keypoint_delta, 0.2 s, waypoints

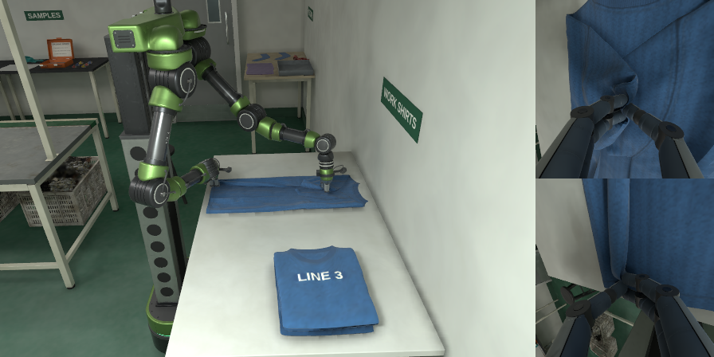R -266 890 1573, -1 87 50, 2 50 -87, 0, tips 0 -5 144, 12 5 146, -12 3 146. L 233 882 1489, 6 88 46, 2 46 -89, 0, tips 0 6 145, 12 -5 147, -12 -4 146. Base. Camera 927, -1 49 87, 100 3 0

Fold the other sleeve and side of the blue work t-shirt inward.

R500499499t500530480i500475486m500478487 L500500499t500471480i500525485m500523487 B500500500
